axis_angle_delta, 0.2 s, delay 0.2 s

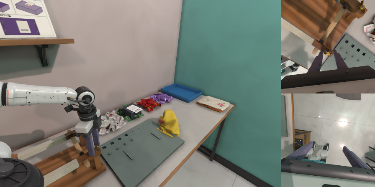R 416 -145 416, 0 0 -100, 0 -100 0, 128. L 262 534 150, 0 0 -100, 73 69 0, 44. Base. Head 49 24. Camera 131 69 614, 60 69 -41, 75 -66 0

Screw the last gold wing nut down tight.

right position: 0.0 0.0 0.0
left position: 0.0 0.0 0.0; rotation: 0.00 0.00 1.00 28.7
base: 0.0 0.0 0.0
